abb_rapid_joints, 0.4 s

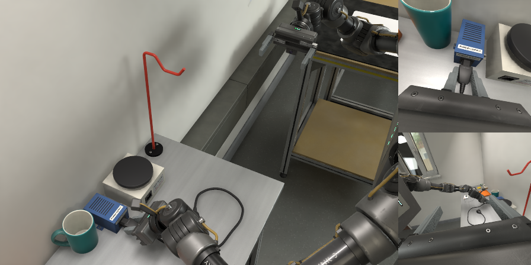R joints 47 42 -24 123 -51 21 -103, 454 -93 1205, 2 100 -7, 100 -2 2, 110. L joints 41 50 -51 92 -33 -41 -93, 667 382 877, 73 -1 -68, 0 -100 1, 29. Torso joints 770. Camera 208 878 1894, 32 -63 -71, -89 -46 0
T_ROB_R: MoveAbsJ [47.0,41.9,-24.3,123.2,-51.5,21.1,-102.6], vmax, fine, tool0;
T_ROB_R: g_MoveTo 110.0;
T_ROB_L: MoveAbsJ [41.4,49.9,-50.6,92.4,-32.9,-41.5,-92.9], vmax, fine, tool0;
T_ROB_L: g_MoveTo 28.9;
Set_torso [770.0];

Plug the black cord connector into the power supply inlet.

T_ROB_R: MoveAbsJ [47.2,41.8,-24.5,122.5,-51.6,21.3,-103.0], vmax, fine, tool0;
T_ROB_L: MoveAbsJ [43.0,47.7,-51.1,87.7,-31.5,-39.6,-95.5], vmax, fine, tool0;
T_ROB_L: g_MoveTo 0.1;
